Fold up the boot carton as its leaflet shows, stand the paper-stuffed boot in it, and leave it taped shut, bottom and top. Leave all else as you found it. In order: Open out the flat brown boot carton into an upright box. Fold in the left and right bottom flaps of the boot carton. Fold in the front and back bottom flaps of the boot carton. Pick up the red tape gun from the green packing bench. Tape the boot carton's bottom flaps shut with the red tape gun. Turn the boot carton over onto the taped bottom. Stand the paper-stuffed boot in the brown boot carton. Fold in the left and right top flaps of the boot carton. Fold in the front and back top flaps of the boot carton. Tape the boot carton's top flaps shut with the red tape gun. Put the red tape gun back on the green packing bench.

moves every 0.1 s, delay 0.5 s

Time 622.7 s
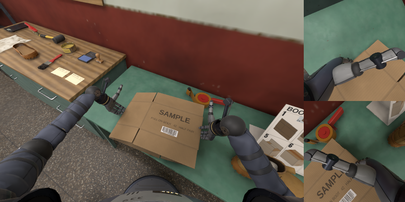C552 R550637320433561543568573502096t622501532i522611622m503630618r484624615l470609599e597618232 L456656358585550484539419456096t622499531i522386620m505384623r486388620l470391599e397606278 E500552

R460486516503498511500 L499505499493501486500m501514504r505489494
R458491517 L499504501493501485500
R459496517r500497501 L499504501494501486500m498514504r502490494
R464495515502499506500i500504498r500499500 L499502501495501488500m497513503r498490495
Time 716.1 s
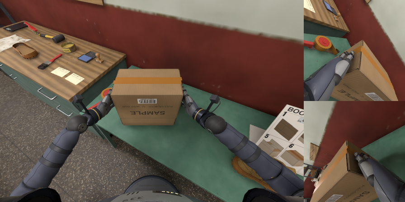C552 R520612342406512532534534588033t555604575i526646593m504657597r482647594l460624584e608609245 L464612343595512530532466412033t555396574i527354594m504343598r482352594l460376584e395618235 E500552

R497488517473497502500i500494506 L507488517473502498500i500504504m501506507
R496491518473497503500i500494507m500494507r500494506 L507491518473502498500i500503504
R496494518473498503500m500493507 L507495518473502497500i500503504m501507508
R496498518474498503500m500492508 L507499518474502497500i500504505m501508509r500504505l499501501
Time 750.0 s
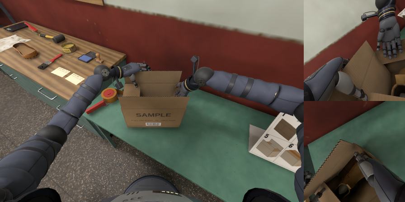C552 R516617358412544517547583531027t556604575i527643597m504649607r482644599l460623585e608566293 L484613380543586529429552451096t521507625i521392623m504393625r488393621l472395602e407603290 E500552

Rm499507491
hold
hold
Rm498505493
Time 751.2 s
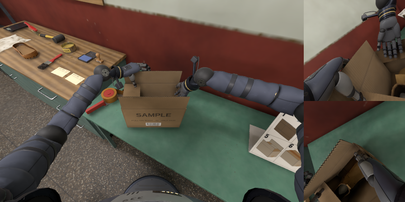C552 R516617358412544517547583531030t556604575i527643597m504654601r483642601l460623585e609566293 L484613380543586529430552451096t514512623i521395624m504393625r488393621l472395602e408603289 E500552

R494495501m499503497 Lt499502499i499505501
R479485501 Lt500501500i499505502
R473471501 Li500505502
R478462500m500502497e488482514 Lt501500500i501505501
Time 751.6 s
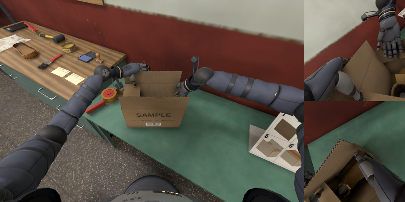C552 R516617358412544517547583531030t556604575i527643597m504655600r483642601l460623585e609566293 L483613380543586529430552451096t514513622i521398625m504393625r488393621l472395602e408603289 E500552

R488456500e493477510 Lt501499500
R496453500m501498503e498478505 Lt501498500
R499452500m501496505e498479504 Li500500501
R500452500e500478502 Lt501499500i500499500
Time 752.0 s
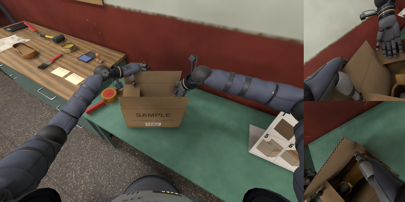C552 R511614358412544517547583530031t556604575i527643597m503656599r483642601l460623585e606565295 L483613380542586529429551451096t513515622i520402626m504393625r488393621l472395602e407603289 E500552

R499454500e498478503 Lt501500500
R499454500500499500500 Lt500501500i500501500
R497466488501493501500 Lt499503499i501496499
R493481473503484502500 Li501492498
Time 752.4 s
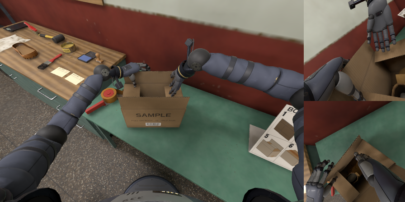C552 R506596358412544518548583530032t556604575i527643597m503657597r483642601l460623585e603557299 L483613380542586529429551451096t514514622i521406627m504393625r488393621l472395602e407603289 E500552

R490495461505477503500 Li501491497
R488500456505474504500 Li501490497
R487502454505474504500 Lt499502499i500491497
R487503453505473504500e508509493 Lt499501499i500491497
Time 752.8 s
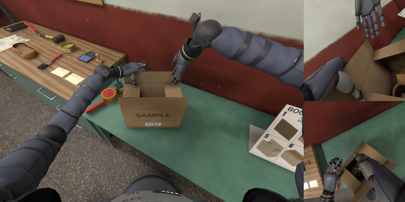C552 R505576358412545517548583530030t556604575i527643597m504653602r483642601l460623585e602548300 L483613380542586529429551451096t515514621i520407628m504393625r488393621l472395602e407603289 E500552

R487503453505473504500e505508495 Li500492497
R486503453505473504500e500510499
R486504456505475504500e498510501
R488508460505477503500 Lt499502499
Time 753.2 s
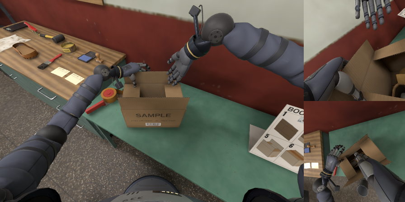C552 R501571342409541493533582547030t556604575i527643597m504654602r483642601l460623585e606549297 L483613380542586529429551451096t515515622i521401626m504393625r488393621l472395602e407603289 E500552

R491519473503484502500 Li501497499
R495531488501492501500
R499532502 L495501497502500498500i501498499
R501525511500499500500 L490500492503500496500i500501500
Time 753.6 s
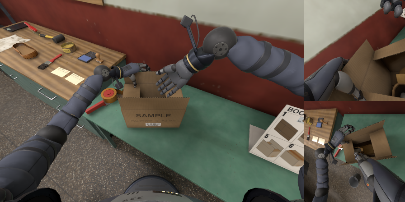C552 R496572321416538461507579561030t556604575i527643597m504654602r483642601l460623585e608553295 L483614380542586529429551451096t515514621i521393624m504393625r488393621l472395602e407603289 E500552

R500514517 L489500484503500496500t500502499
R499505520 L492501475i500502501
R499502522 L496503470498500503500i501503501
R500502522i502503497 L501505470494500508500i501505502
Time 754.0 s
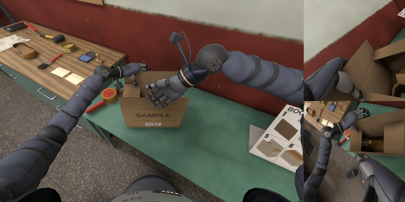C552 R492580308426537444489575565030t556604575i527643597m504654602r483642601l460623585e607559296 L483613380543586529429551451096t515514621i521391623m504393625r488393621l472395602e407603289 E500552

R500502516 L503504478495501508500t502502499i502507502
R500501509i503503496 Li502506502
Ri504506493m503504496 L501502496i503508503
Ri505506493m503505495 Li503510504
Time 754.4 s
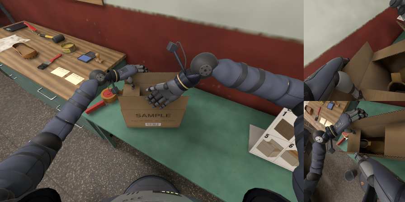C552 R492587314427537443488576564029t556604575i525641600m504654602r483642601l460623585e605563296 L480612374546583532432556453096t514513621i521390622m504393625r488393621l472395602e402606283 E500552

Ri505505494m503504495 Li503511504
R500500504i505507491m503504496 L502499498496501505500i503510503
Rm503504495 L504494497490501514500
R500501505i504504494m503505494 L507490497485501522500t501499502i503506501
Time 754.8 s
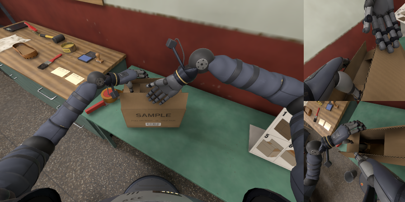C552 R492588320427537443489576564026t556604575i524640601m502650606r483642601l460623585e604564298 L480613366539588527428547450096t515515620i519393623m504393625r488393621l472395602e399605281 E500552

Rm503504494 L508488498482501525500t500497503
R501501506i504504494m503505494 L508488498482501526500
Ri503504494m503506492 L506489499482502526500i505505502
R500501506i503504495m503506493 L505490499482502526500
